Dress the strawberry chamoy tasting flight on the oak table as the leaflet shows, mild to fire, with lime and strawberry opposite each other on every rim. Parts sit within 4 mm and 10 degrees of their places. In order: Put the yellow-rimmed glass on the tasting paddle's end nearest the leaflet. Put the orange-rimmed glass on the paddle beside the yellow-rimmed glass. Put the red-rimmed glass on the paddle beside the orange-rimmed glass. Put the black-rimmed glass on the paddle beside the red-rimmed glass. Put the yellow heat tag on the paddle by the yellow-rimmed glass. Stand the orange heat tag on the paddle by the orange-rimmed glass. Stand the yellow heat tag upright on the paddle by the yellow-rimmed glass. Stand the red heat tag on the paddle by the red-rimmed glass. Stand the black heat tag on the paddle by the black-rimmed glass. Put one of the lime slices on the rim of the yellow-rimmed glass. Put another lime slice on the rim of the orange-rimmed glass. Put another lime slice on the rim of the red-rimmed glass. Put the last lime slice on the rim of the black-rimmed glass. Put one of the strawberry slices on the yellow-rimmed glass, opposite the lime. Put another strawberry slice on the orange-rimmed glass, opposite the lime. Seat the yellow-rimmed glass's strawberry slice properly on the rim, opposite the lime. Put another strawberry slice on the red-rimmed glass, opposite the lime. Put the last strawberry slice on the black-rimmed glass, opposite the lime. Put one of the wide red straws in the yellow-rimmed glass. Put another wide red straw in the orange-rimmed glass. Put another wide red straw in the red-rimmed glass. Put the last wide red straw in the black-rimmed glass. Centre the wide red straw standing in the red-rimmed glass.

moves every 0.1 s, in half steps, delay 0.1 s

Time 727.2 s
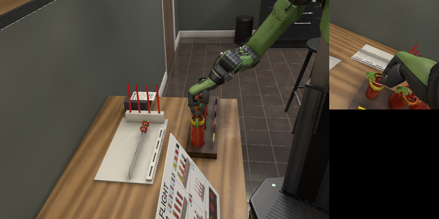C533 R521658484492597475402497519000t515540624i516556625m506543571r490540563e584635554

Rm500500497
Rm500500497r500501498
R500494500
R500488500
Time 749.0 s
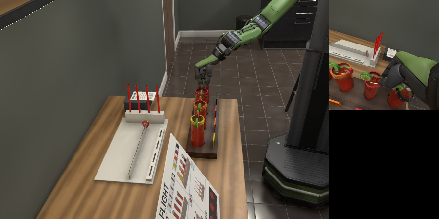C533 R531659540488594469403496526000t515536625i517552626m507544566r490542558e607621608

hold
Rt500505499i500498500
Rt500499500i500501500
Rt500498500i500501500
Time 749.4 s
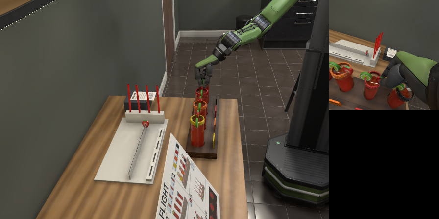C533 R531659540488594469403496526000t515536625i516552626m507544566r490542558e607621608

Rt500497500i500502500
Rt500496500i499503501
Rt500493500i498510500m500500502r500499502
Rt500492499i499509499m500499505r500499505
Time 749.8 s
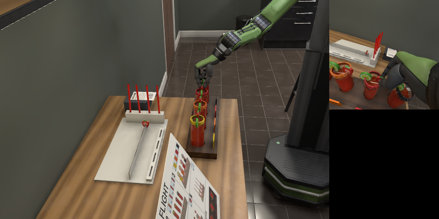C533 R531660541488594469403496526002t515533625i516555626m507544566r490542558e607621608

Rt500497500m500499505r500499505
Rt501501500m500500505r500499505
Ri500501500m500499503r500499504
Rt500502500m500500502
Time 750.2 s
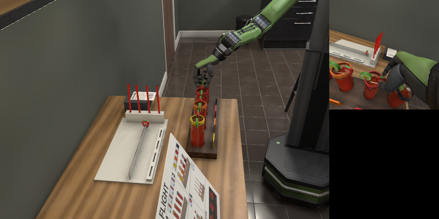C533 R531660540488594469403496526011t515527625i515564625m507544571r490541563e607621608

Rm500500502
hold
hold
R500478498502500498500
R500460500504502499500
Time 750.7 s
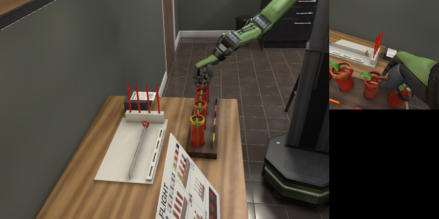C533 R531658540488594469403496526009t515529625i515564625m507543574r490540566e607620608

R495452513504510499500
R493460531500518498500
R489466547498528500500
R491474559496532501500
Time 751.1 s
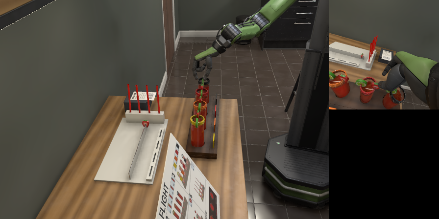C533 R530650544486595472406496534009t515529625i515564625m507543574r490540566e605618608

R489480565496536501500
R489484565496536501500
R487488565495538503500
R488492563495538503500
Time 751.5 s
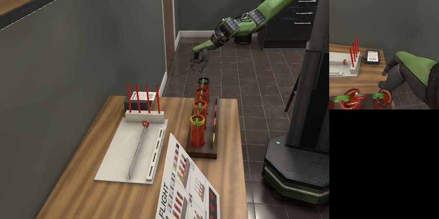C533 R527646557478594473418497557009t515529625i515564625m507543574r490540566e602616615

R489494565497536503500
R491492566497536505500
R494492564497536505500
R494492562497538505500
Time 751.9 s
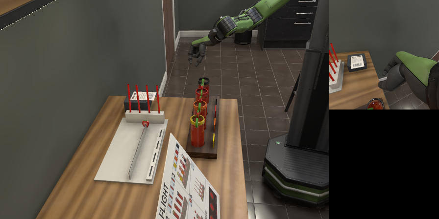C533 R524645572466592478438496579009t515529625i515564625m507543574r490540566e600614622

R494492562499536506500
R495492560498536508500
R497492561498536508500
R499492559498538508500
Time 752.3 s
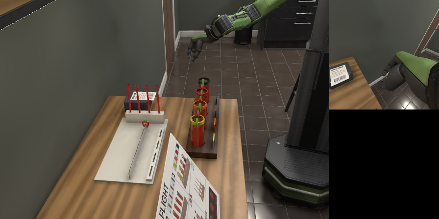C533 R523643583458590485458495591009t515529625i515564625m507543574r490540566e599612625

R499492557500536508500
R499494551500532508500
R499496543501526506500
R499496533501520506500
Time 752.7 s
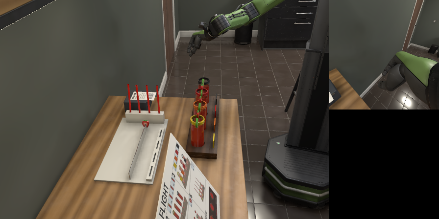C533 R522642595451587496481494598009t515529625i515564625m507543574r490540566e598610628

R502496519
hold
hold
R500500500
hold
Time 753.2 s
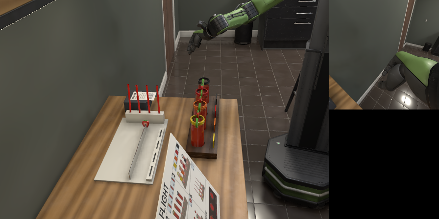C533 R522641598449586499488493599009t515529625i515564625m507543574r490540566e597609629

B504500499
B510500498
B519500496
B527500494
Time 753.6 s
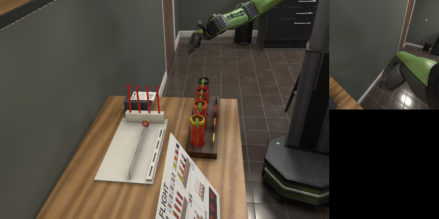C533 R521641597449586499488494599009t515529625i515564625m507543574r490540566e596609628

R499502496 B535500492
B542500490
B549499488
B555499486
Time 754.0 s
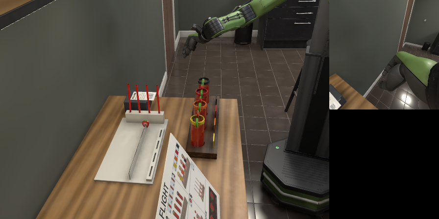C533 R514641587449586501491493599009t515529625i515564625m507543574r490540566e591609618

B561499487
B565499487
B569499485
B572499484
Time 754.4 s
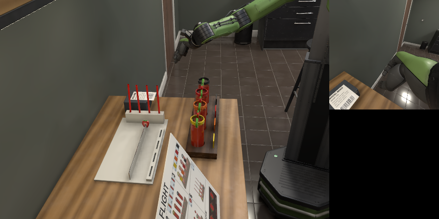C533 R503642572449586503495493600009t515529625i515564625m507543574r490540566e581609600

B574499484
B575499483
B576499483
B576499483
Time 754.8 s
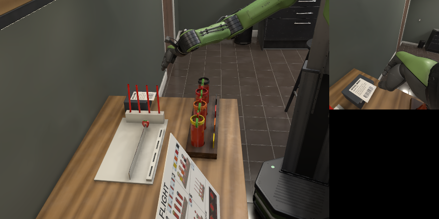C533 R488642554449586505499493600009t515529625i515564625m507543574r490540566e568609579

B574499483
B571499484
B568499485
B564499486
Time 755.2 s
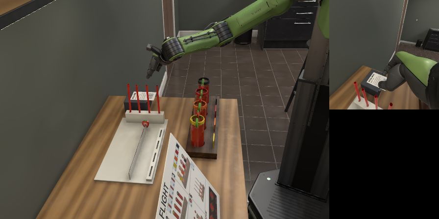C533 R472642537449586508504493600009t515529625i515564625m507543574r490540566e553609558

B559499487
B554499488
B548499490
B541499492
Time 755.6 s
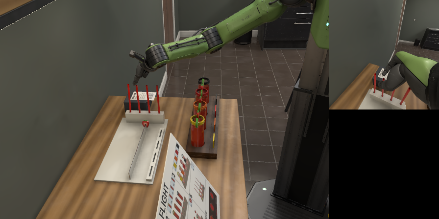C533 R458642524450586510508493599009t515529625i515564625m507543574r490540566e538609539

B533500494
B526500495
B518500496
B510500497
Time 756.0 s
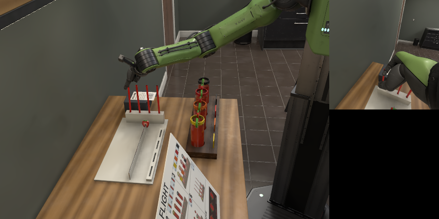C533 R452642518450586511510493599009t515529625i515564625m507543574r490540566e533609532

hold
hold
hold
hold
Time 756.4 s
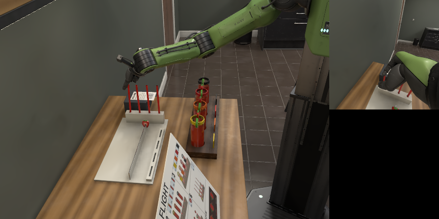C533 R451642517450586511510493599009t515529625i515564625m507543574r490540566e531609531

hold
R510520492498502496500
R524542486496502492500
R536568480496502488500
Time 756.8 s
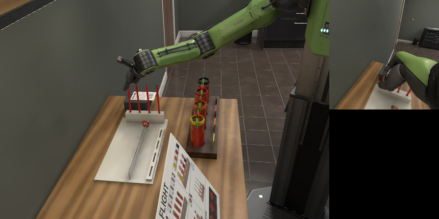C533 R453644516451587511511494599009t515529625i515564625m507543574r490540566e532610530

R540584480496502486500
R542600478494506484500
R542608480492508482500
R542610494496508480500
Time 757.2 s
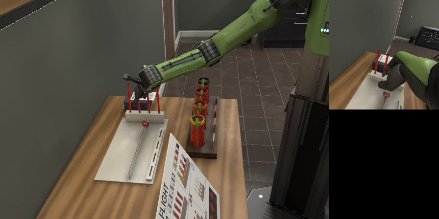C533 R462665512462592508514497599009t515529625i515564625m507543574r490540566e537619525

R536604508498506478500
R520582510498504474500
R504556504496502472500
R496532500496500476500
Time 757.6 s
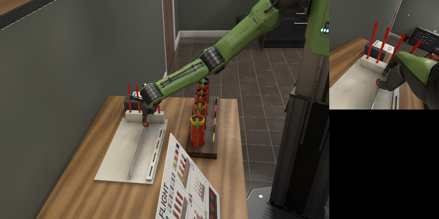C533 R468682514477597508517496599009t515529625i515564625m507543574r490540566e539622519

R496516498496498482500
R498506500498498490500
hold
hold
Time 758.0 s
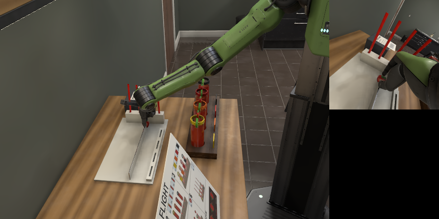C533 R467686513488599506515496599009t515529625i515564625m507543574r490540566e535619512

hold
Rt500505500i500496500
Rt500506500i500495500
Rt500506500i500495500
Rt500506500i501494500
